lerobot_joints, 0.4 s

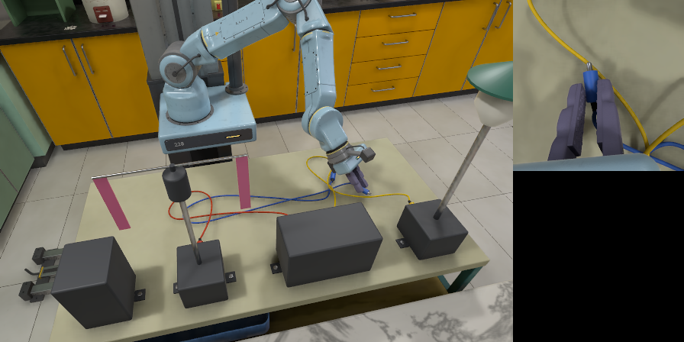R joints -73 58 -47 107 125 35 66, 541 414 38, 56 41 -72, 59 -81 0, 12. Torso joints 542. Base. Camera 1054 58 631, -72 12 -68, 20 98 -3
{"j1.pos": -73.5, "j2.pos": 58.5, "j3.pos": -46.7, "j4.pos": 106.6, "j5.pos": 124.7, "j6.pos": 35.3, "j7.pos": 66.4, "grip.pos": 17, "t1.pos": 541.9, "forward.pos": 0.0, "left.pos": 0.0, "turn_left.pos": 0.0}

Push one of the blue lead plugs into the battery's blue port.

{"j1.pos": -73.3, "j2.pos": 51.6, "j3.pos": -49.8, "j4.pos": 112.0, "j5.pos": 125.0, "j6.pos": 26.5, "j7.pos": 75.3, "grip.pos": 0, "t1.pos": 540.1, "forward.pos": 0.0, "left.pos": 0.0, "turn_left.pos": 0.0}
